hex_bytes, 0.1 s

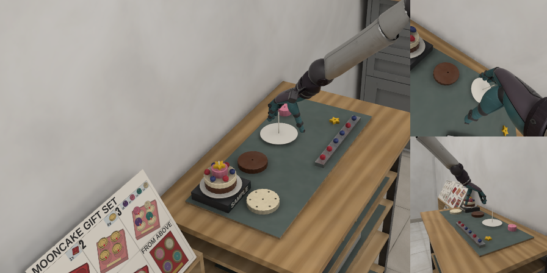R 168 1054 1557, 0 100 0, -75 0 66, 96, tips 15 -12 123, 21 106 124, 4 106 125, -13 107 122, -28 104 102. Camera 1191, -5 57 82, 100 8 0

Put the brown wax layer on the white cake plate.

8E28848948087F47E4000800800800800800800800800800800800800800800800
